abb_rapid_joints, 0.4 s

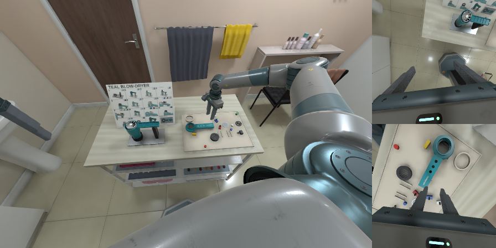R joints 84 58 -111 95 -95 65 -53, 584 -419 930, 0 0 -100, 100 4 0, 41. L joints -26 131 33 123 121 -72 48, 463 328 1275, 0 0 -100, 0 -100 0, 128. Torso joints 857. Base. Head -24 52. Camera 124 -31 1575, 56 -25 -79, -40 -91 0
T_ROB_R: MoveAbsJ [84.5,57.5,-110.7,94.6,-95.4,64.8,-53.5], vmax, fine, tool0;
T_ROB_R: g_MoveTo 40.6;
T_ROB_L: MoveAbsJ [-25.7,130.5,33.1,122.9,121.5,-71.8,48.4], vmax, fine, tool0;
T_ROB_L: g_MoveTo 128.0;
Set_torso [857.0];
Set_base [0.0,0.0,0.0];
Set_head [-23.8,51.9];

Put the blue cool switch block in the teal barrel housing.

T_ROB_R: MoveAbsJ [82.8,61.6,-111.2,90.4,-94.3,62.3,-64.1], vmax, fine, tool0;
T_ROB_L: MoveAbsJ [-25.8,130.6,33.1,122.8,121.4,-71.8,48.4], vmax, fine, tool0;
Set_base [0.0,0.1,0.0];
